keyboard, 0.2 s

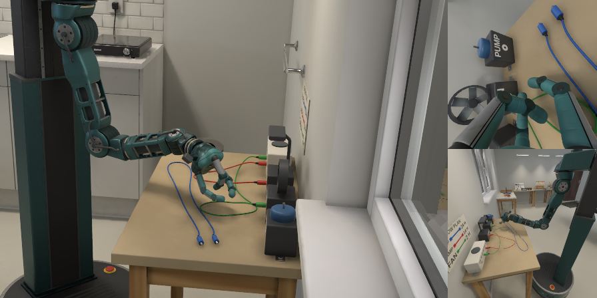R 41 648 1485, 55 61 -57, -30 78 54, 29, tips 0 29 106, 17 10 152, -17 10 152. Base. Camera 1487, 2 33 94, 100 -5 0

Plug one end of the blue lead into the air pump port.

> a10 f1 s22 i4 e5 j4
